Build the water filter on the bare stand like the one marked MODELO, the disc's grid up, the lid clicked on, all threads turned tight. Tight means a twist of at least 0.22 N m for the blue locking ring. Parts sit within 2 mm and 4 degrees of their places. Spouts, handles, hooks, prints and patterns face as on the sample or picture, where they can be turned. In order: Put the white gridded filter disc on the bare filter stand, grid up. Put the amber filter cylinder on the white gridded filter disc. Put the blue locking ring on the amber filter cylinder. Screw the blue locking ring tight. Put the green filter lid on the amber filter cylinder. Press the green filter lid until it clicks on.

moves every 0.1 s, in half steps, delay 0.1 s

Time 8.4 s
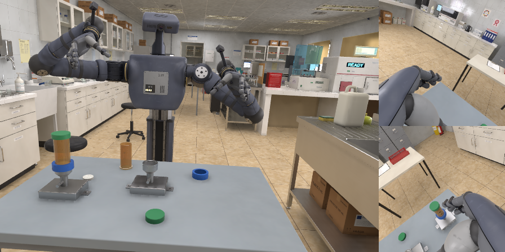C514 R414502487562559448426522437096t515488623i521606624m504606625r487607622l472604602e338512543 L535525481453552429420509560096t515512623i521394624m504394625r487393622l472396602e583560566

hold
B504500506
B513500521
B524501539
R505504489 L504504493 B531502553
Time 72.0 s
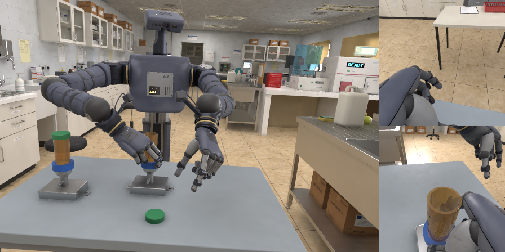C514 R472578444532586539578500438050t516514624i524579625m506580625r491541558l479540553e377532490 L502569395453585474452500588047t515496624i515411625m506457574r490460566l479461560e535540506

R493502501499554502500m500475492r499501499l500501498e457450513
R492502503499558502500
R494502504502554501500e476460509
R496502505503552499500r500501499l500501499e482498509
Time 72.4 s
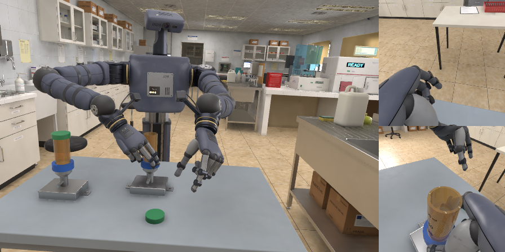C514 R472578444543586526553500415050t516514624i524579625m506580625r490541557l478541551e371524492 L502569395453585474452500588047t515496624i515411625m506457574r490460566l479461560e535540506

R495504506502556501500e489536510
R495502506502564501500e499548506
R495502506500568500500
R497502507500566500500
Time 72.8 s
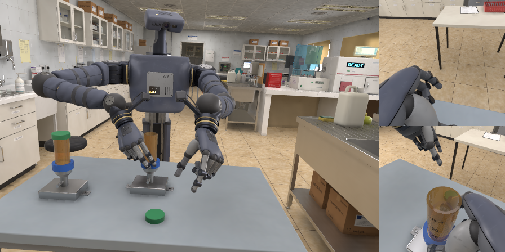C514 R472578444551586503507500400050t516514624i525579625m507580625r490542556l478542550e369530494 L502569395453585474452500588047t515496624i515411625m506457574r490460566l479461560e535540506

R497500505500556500500
R497500505502544501500
R497500505501536503500
R497500505501534503500
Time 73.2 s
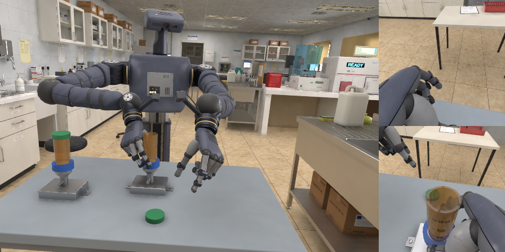C514 R472578444550586487476500403050t516514624i525579625m506580625r490542556l478542550e374534492 L502569395453585474452500588047t515496624i515411625m506457574r490460566l479461560e535540506

R497500505502534501500e533502487
R497500505502534501500
R498500504502528501500
R496500503502520501500
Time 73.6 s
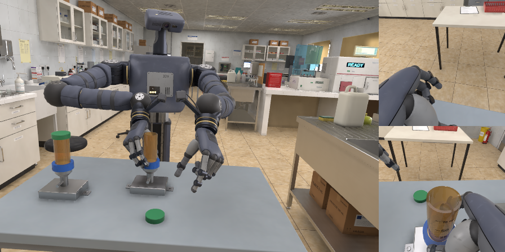C514 R472578444545586476453500412050t516514624i525579625m507580625r490542556l478542550e381535489 L502569395453585474452500588047t515496624i515411625m506457574r490460566l479461560e535540506

R496500503502514501500
R496500503499512502500
R497500501500498500500
R497500501
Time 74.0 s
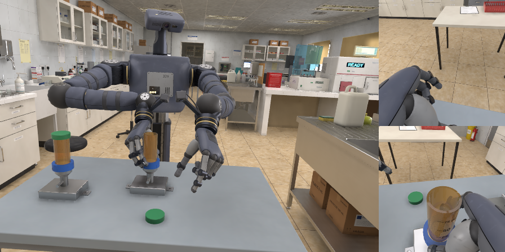C514 R472578444544586473447500415050t515514624i525579625m506580625r490542556l478542550e385537488 L502569395453585474452500588047t515496624i515411625m506457574r490460566l479461560e535540506

hold
hold
hold
Rt503538490i497480496m500480495r500501500 L494506504t500497500i500503500
Rt501515498i499492499m500492499 L488514508t500496500i500505500
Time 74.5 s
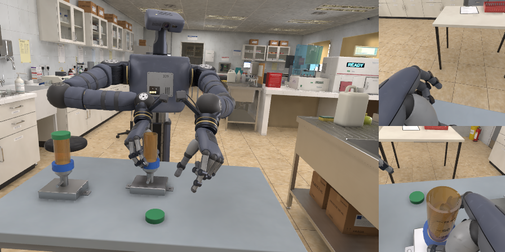C514 R472578444544586473448500415050t515514624i525579625m506580625r490542556l478542550e384537489 L502569395453585474452500588047t515496624i515411625m506457574r490460566l479461560e535540506

Rt500499500i500501500m500501500r500499500 L480530515t500496500
Rt500498500i500502500m500502500r500499500 L472544522t500497500i500503500
Rt500498500i500503500m500503500 L462562529t500489500i501510500m500500498r500500498l500500498
R499498502t500497499i500504500m500504500 L454568532t500498500i500503500m500499500r499500500l500501500
